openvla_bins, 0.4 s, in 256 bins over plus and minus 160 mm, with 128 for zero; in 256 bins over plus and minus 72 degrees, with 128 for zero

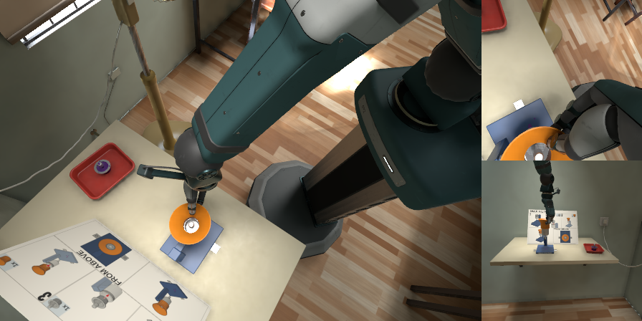R -108 106 571, -21 85 49, 10 -48 87, 0, tips 15 40 124, 21 54 125, 5 55 125. Base. Camera 787, 11 -39 -92

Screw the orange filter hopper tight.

144 137 126 121 153 186 0 128 128 128 128 128 128 128 128 128 128 128 128
